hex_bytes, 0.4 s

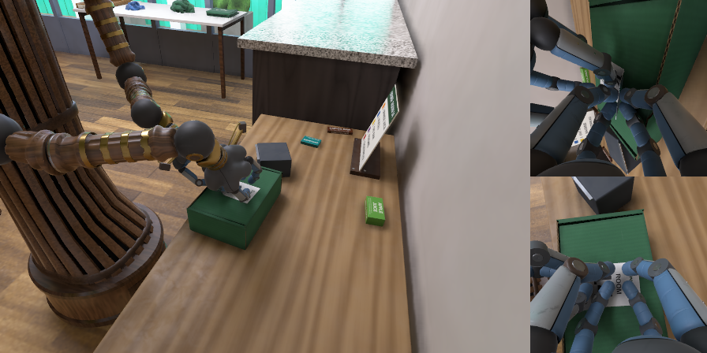R -42 551 695, 32 79 52, 32 43 -84, 26, tips 0 -21 179, 21 0 179, -3 25 181, -25 3 181. L -100 558 723, 77 58 -26, -62 58 -54, 9, tips 0 14 178, 14 0 178, 1 -15 178, -15 0 179. Base. Camera 1465, 2 60 80, 100 -3 0

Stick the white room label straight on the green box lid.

85F7D077B800800800E0B8008008008008008008257B97F182A7E47F3800800800800800800F8D800800800800800800800800800800800800800800800
